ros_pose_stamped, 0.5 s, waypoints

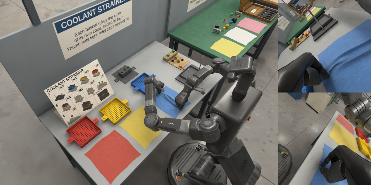R 306 3 14, 0 0 -100, 0 100 0, 0, tips 15 41 122, 16 55 124, 7 45 63, -10 43 56, -22 41 51. L 517 -2 13, 0 0 -100, 0 100 0, 0, tips 7 -50 122, 18 -43 123, 6 -44 74, -10 -40 66, -22 -39 60. Base. Camera -73 859 1188, 45 -48 -75, -73 -68 0
right_pose: {position: {x: 0.3063, y: 0.0025, z: 0.0137}, orientation: {x: -0.002, y: -1.000, z: -0.001, w: 0.001}}
right_gripper: {position: 0.0000}
right_thumb: {thumb_x: 0.0153, thumb_y: 0.0407, thumb_z: 0.1221}
right_index: {index_x: 0.0164, index_y: 0.0552, index_z: 0.1236}
right_middle: {middle_x: 0.0068, middle_y: 0.0447, middle_z: 0.0632}
right_ring: {ring_x: -0.0100, ring_y: 0.0430, ring_z: 0.0564}
right_little: {little_x: -0.0216, little_y: 0.0413, little_z: 0.0512}
left_pose: {position: {x: 0.5170, y: -0.0024, z: 0.0131}, orientation: {x: 0.001, y: 1.000, z: -0.002, w: 0.002}}
left_gripper: {position: 0.0000}
left_thumb: {thumb_x: 0.0075, thumb_y: -0.0502, thumb_z: 0.1217}
left_index: {index_x: 0.0183, index_y: -0.0427, index_z: 0.1227}
left_middle: {middle_x: 0.0063, middle_y: -0.0442, middle_z: 0.0744}
left_ring: {ring_x: -0.0095, ring_y: -0.0399, ring_z: 0.0664}
left_little: {little_x: -0.0216, little_y: -0.0391, little_z: 0.0600}
base: {forward: 0.0000, left: 0.0000, turn_left: 0.000}

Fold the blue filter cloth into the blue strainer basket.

right_pose: {position: {x: 0.3069, y: 0.0030, z: 0.0187}, orientation: {x: -0.002, y: -1.000, z: -0.001, w: 0.002}}
right_thumb: {thumb_x: 0.0234, thumb_y: 0.0847, thumb_z: 0.0903}
right_index: {index_x: 0.0275, index_y: 0.0114, index_z: 0.0894}
right_middle: {middle_x: 0.0068, middle_y: 0.0446, middle_z: 0.0631}
right_ring: {ring_x: -0.0101, ring_y: 0.0432, ring_z: 0.0560}
right_little: {little_x: -0.0212, little_y: 0.0411, little_z: 0.0518}
left_pose: {position: {x: 0.5183, y: -0.0010, z: 0.0188}, orientation: {x: 0.001, y: 1.000, z: -0.001, w: 0.002}}
left_thumb: {thumb_x: 0.0228, thumb_y: -0.0924, thumb_z: 0.0876}
left_index: {index_x: 0.0285, index_y: -0.0013, index_z: 0.0837}
left_middle: {middle_x: 0.0063, middle_y: -0.0447, middle_z: 0.0714}
left_ring: {ring_x: -0.0095, ring_y: -0.0399, ring_z: 0.0624}
left_little: {little_x: -0.0200, little_y: -0.0391, little_z: 0.0560}
base: {forward: 0.0001, left: 0.0000, turn_left: 0.000}
